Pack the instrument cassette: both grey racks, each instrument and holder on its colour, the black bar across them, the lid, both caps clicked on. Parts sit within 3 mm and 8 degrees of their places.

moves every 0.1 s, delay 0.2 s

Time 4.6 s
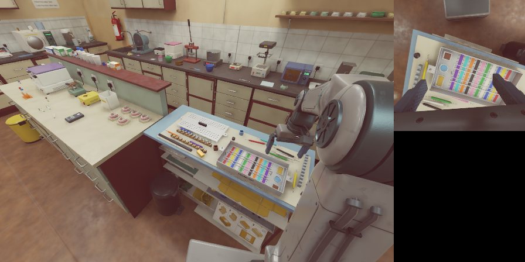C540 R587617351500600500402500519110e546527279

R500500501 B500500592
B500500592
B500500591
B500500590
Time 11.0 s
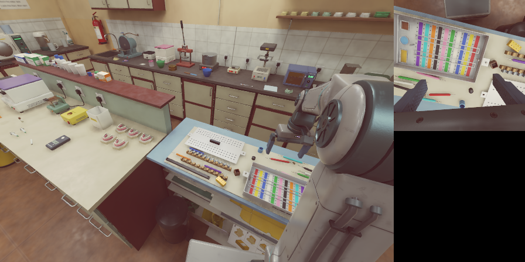C540 R587617351500600500402500519110e548527279

R540517504500504500460
R551522505500506500461
R558525505500506500500
R561527505500506500500
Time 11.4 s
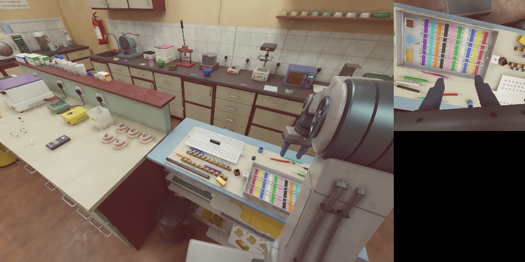C540 R600623352500600500403500523026e552531289

R561528505500506500500
R561529505500507500500
R561530505501507499500
R561531505501507499500
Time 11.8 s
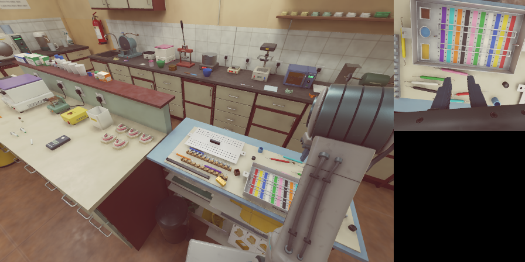C540 R624634354500600499405500532026e565541304

R561531506501506499500
R561533506500506500500
R560534506500506500500
R560536505500507500500
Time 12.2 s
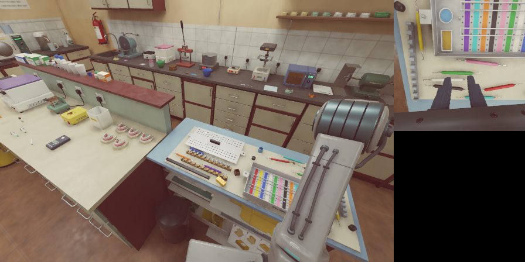C540 R649646356500600500408500540026e583556314

R559536506501507499500
R555534505501506499500
R547529505501505499500
R535521504500504500500
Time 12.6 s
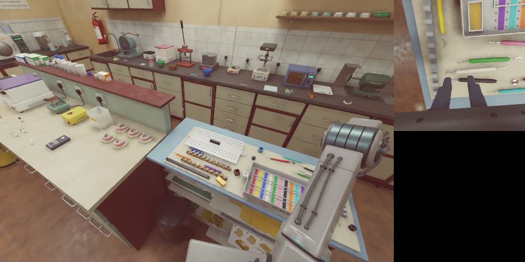C540 R673661357500600499413500548026e602578317

R524513504
R513506502
R504502501501501499500
hold
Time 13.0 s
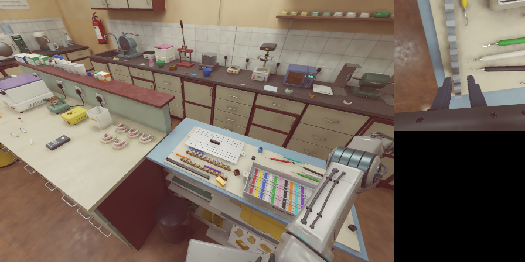C540 R686668359499600499415500552026e612594316

hold
hold
R496499493
R491499484
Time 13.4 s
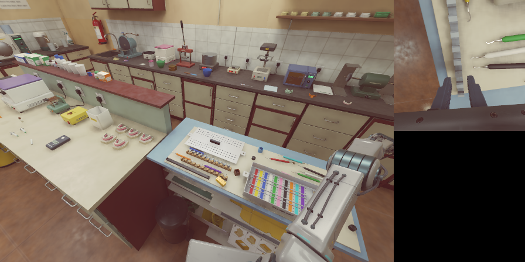C540 R686669359500600500415500553026e611593316

R483500472e481462500
R479503465
R480506468
R485508477
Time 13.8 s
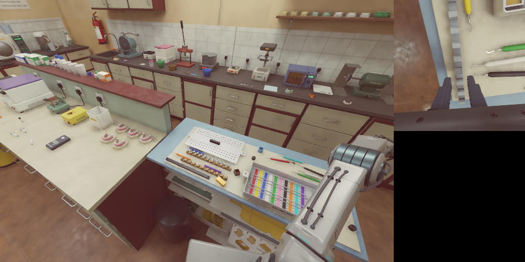C540 R682669351500600500415500553026e605580316

R492507488
R497503496499499500500
hold
hold
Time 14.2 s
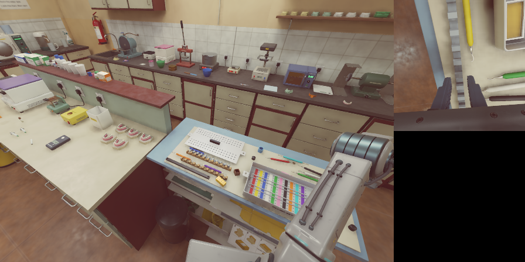C540 R677671343500600500415500553026e603574314

R500505499
R500510499
R500515499
R501516500
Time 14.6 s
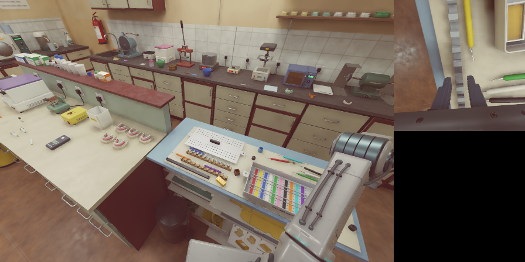C540 R677673343500600499415500552026e603576315

R500513500
R500509500
R500504500
R500502500500501500474
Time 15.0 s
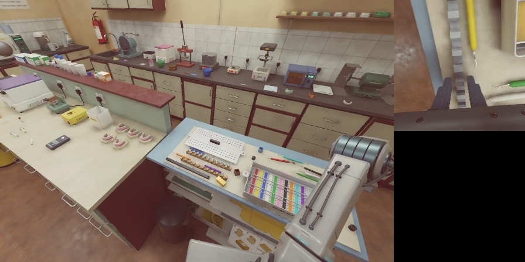C540 R677678343500600499415500552026e604578315

hold
hold
hold
R500499500
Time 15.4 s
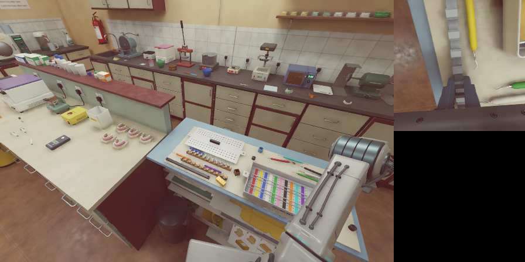C540 R677679343500600499415500553014e605579315

R500493500
R500485500
R500475500
R498469500500499500500
R492466501500495500500
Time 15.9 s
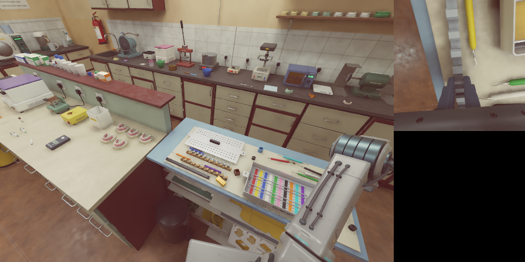C540 R677674343500600499415500553014e603576315

R483469502500489500500
R471478504500482500500
R461488505500475500500
R451494506500469500500
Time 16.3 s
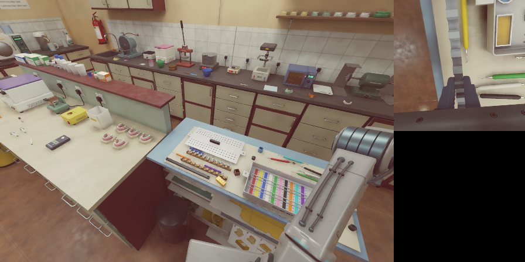C540 R671662343500600500409501541014e597566312

R444495507500465500500
R440495508500463501500
R440497508500462501500e471474491
R441499507500462500500
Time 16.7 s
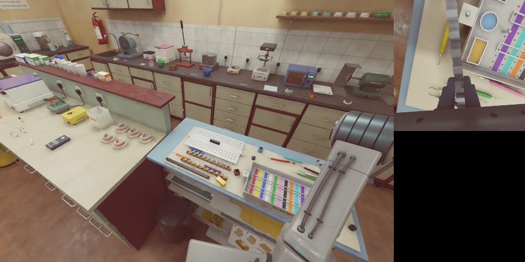C540 R649660347500600500400500495014e586553309

R441501507500462500500
R441502507500462500500
R442504507500463500500
R447505507500466500500
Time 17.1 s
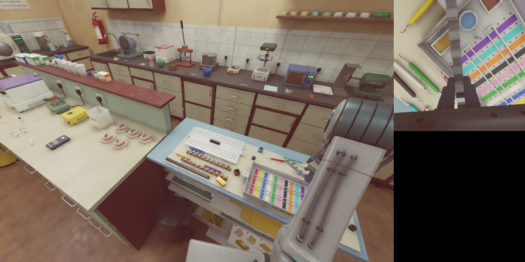C540 R626660350500600500417500444014e576545305

R454506506499471501500
R466514505500478501500
R476523503500485500500
R487528501500492500500
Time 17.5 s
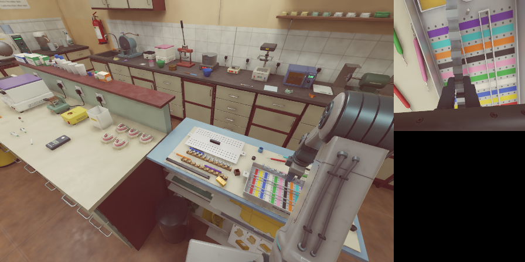C540 R607664352500600500447500415014e571542304

R495526501
R500520500
R501514500
hold
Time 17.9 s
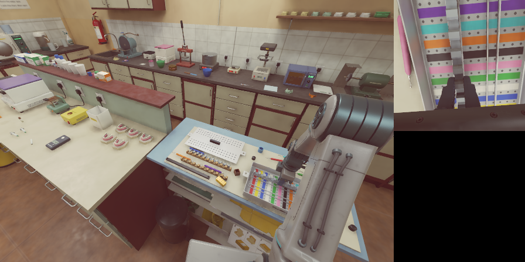C540 R603674353500600500453500412014e573546308

R500502500
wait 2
R500502500
R500504500
R500505500
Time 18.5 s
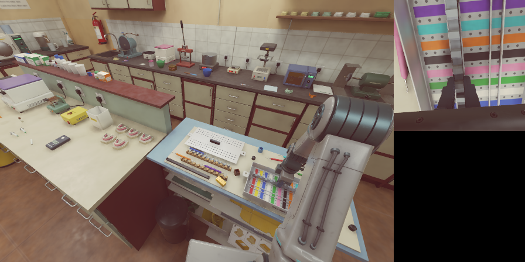C540 R604676353500600500453500412014e573547309

R500505500
R500504500
R500504500
hold
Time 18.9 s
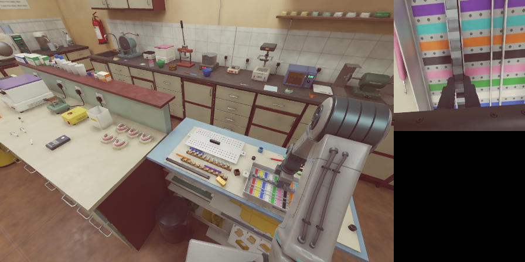C540 R604678353501600499453500412014e574548311

hold
R500501500500500500510
R500501500500500500509
hold
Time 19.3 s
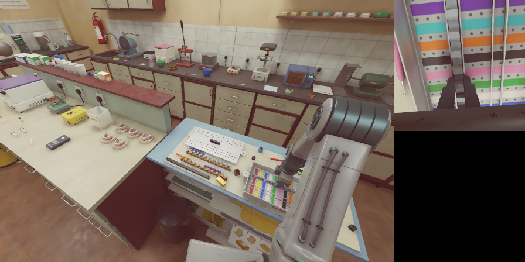C540 R604678353500600500453500412014e574548311

hold
R500499500
R500493500
R500485500
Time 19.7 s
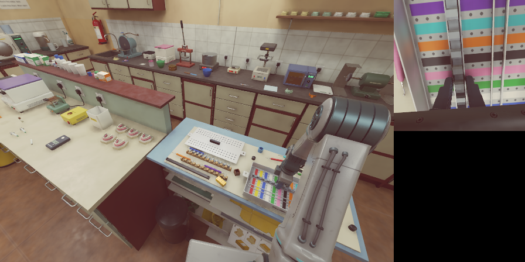C540 R603679353500600500453500412023e574548311

R500476500
R499470500500501500500
R493471504500504500500
R484477509500509500500
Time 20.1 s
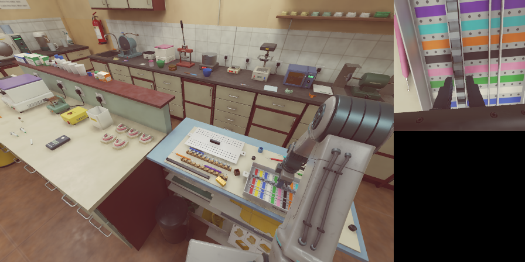C540 R603672353500600500453500412023e571544306

R471486515500515500500e475494504
R461492520499520500540
R451495525499525500540
R445496529500529500534
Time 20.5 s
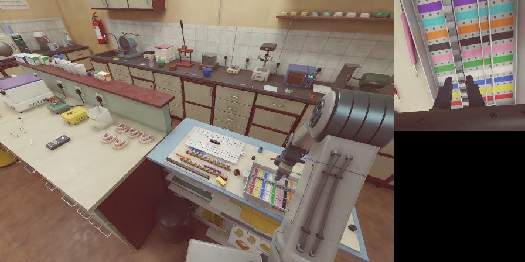C540 R595664357500600500440500420023e562541306

R442496531500531500500
R442497531500532500500
R442499531500532500500
R442500531500532500500
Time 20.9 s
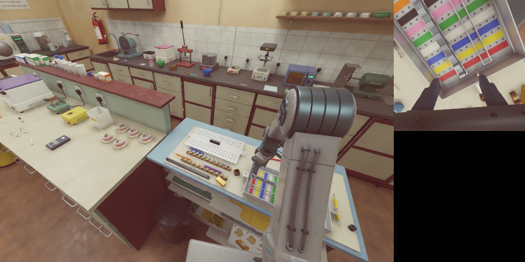C540 R574662369500600500413500450065e548542311

R441501531500532500500
R441503531500532500500
R441504530500531500500
R443506530500531500500e460522514
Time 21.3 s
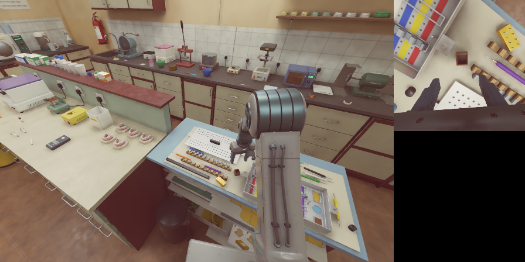C540 R550662382501600500400501492065e533548317

R449509528501528500500e463524513
R455513524501524500500
R467513517500519500500
R477512512500513501500
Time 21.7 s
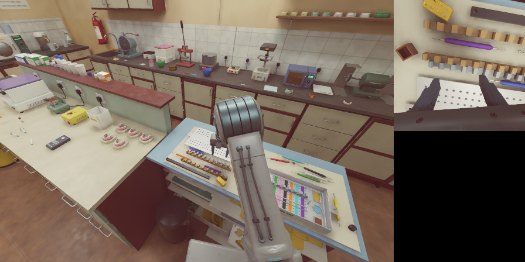C540 R528665394501600500405501533065e518557323

R489507506500507501500
R496503502
hold
hold
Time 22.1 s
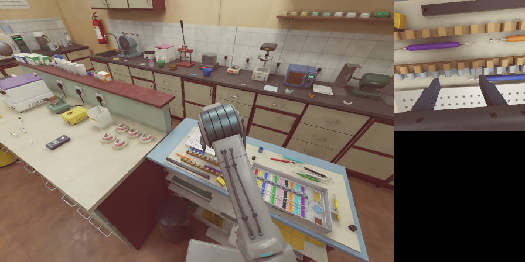C540 R520669398500600499412501548065e514561325

R501507501
R501515502
R501520501
R500518500
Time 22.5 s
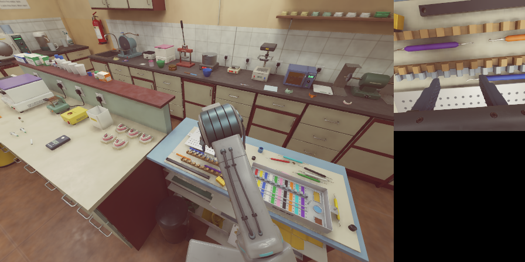C540 R520670398500600500412500547065e514563327

R500513500
R500509500
R500505500
R500502500501500500460
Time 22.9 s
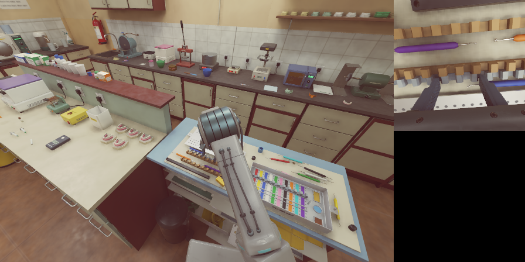C540 R520677399500600499412500547065e514566329

R500500500501500500460
R500500500500500500490
R500500500500500500490
R500499500500500500490
